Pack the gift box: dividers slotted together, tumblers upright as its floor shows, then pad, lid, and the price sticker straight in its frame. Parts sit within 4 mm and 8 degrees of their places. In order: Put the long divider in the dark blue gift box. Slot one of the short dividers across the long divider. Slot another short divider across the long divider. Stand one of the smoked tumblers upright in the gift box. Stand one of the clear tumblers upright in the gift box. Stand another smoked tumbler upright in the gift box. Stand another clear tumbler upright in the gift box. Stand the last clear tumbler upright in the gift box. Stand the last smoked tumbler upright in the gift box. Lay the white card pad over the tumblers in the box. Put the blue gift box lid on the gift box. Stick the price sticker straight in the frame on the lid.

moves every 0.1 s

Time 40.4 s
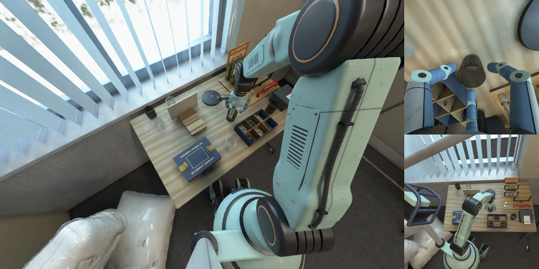C565 R540653357500600500543500590066t500460647i535521647m464521646e545525299

Rt500505500i495497500m504498500
Rt500505500i495497500m504498500
Rt500506500i495497500m504498500
Rt500506500i495497500m504498500
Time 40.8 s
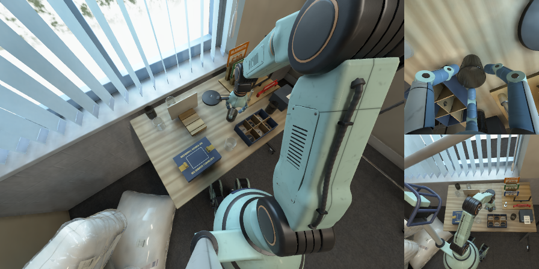C565 R540653357500600500543500590055t500466647i530517647m468519646e545525300

Rt500501500i495497500m504497500
Ri499499499m504497500
Rt500502499i498499499m500499500
Rt500509498i491495497m508496498
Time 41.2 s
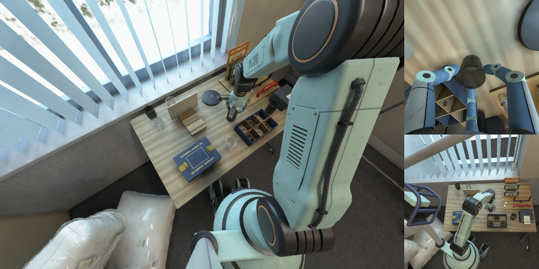C565 R540653357500600500543500590051t500466647i529516647m470517647e545525300

Rt500515495i482490493m515492494
Rt500519494i477487490m522488491
Rt500517494
R500498500
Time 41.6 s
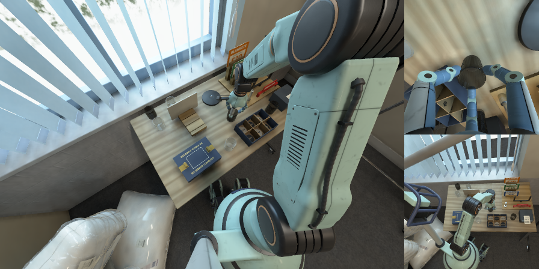C565 R540653357500600500543500590048t500469646i527516646m472517646e545525300

R500489500
R501478500
R502469499
R506464498500501501500
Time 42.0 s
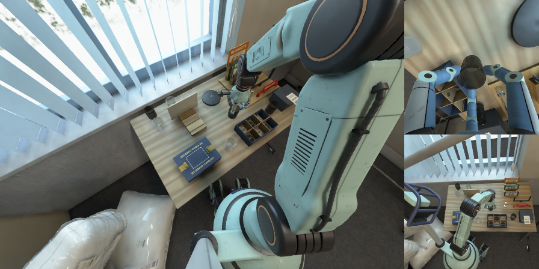C565 R541644357500600500543500590048t500469646i527516646m472517646e546521295

R517464493500504501500
R529471488499507500500
R541484483499510499500
R546499480500511500500
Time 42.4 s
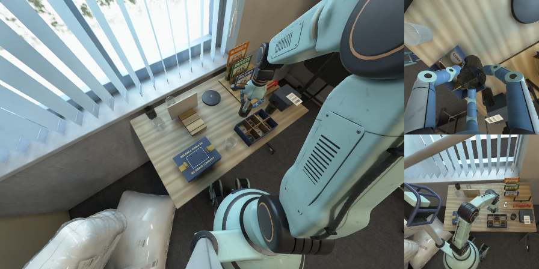C565 R553632352500600500551500586048t500469646i527516646m472517646e550514285

R543506481500510500500
R534508485500508499500
R520508492500505499500
R509507496
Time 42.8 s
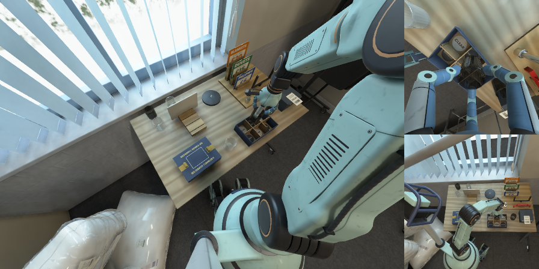C565 R568636345499600500561500579048t500469646i527516646m472517646e555513283

R503504499499501500500
hold
R500500500500500499500
hold
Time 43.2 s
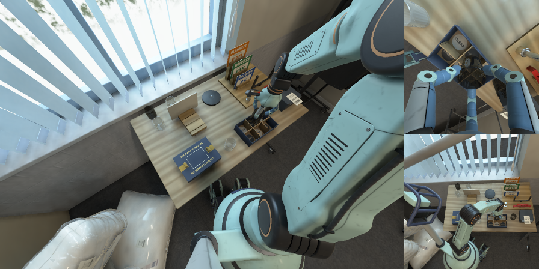C565 R568636345500600500562500578048t500469646i527516646m472517646e555514284

hold
hold
R499508500
R497518500
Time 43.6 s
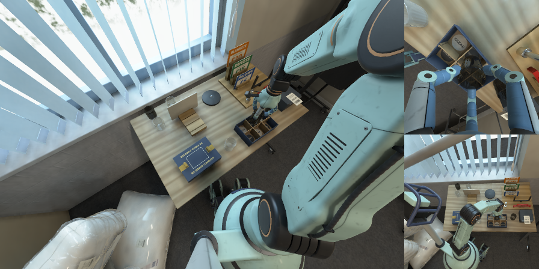C565 R568639345500600500562500579048t500469646i527516646m472517646e555514285

R498523499
R499524499
R500521500
R500518500
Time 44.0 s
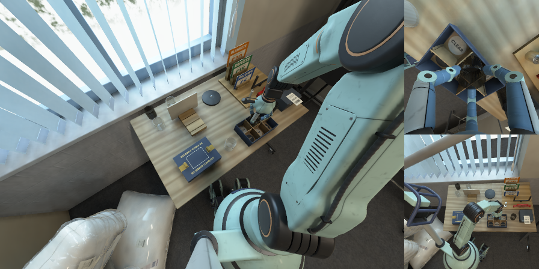C565 R568648345500600500562500579048t500469646i527516646m472517646e556519291

R500512500
R500508499
R500504499
R500501500
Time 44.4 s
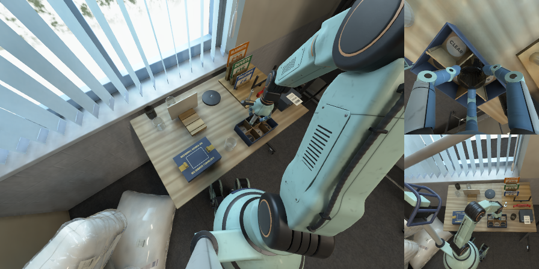C565 R568652345500600500562500579048t500469646i527516646m472517646e556520294

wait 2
Rt500508497i488494496m511494496
Rt500501500i499500500m501500500
Rt500498500i502501500m498501500
Rt500496500i503502500m497502500
Rt500489500i509505500m491505500
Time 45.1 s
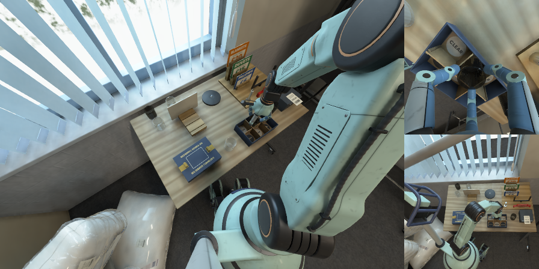C565 R568652345500600500562500579054t500465647i530518647m469518646e556520294

Rt500481500i516509500m484509500
Rt500485500i513507500m488507500
Rt500492500m493504500
hold
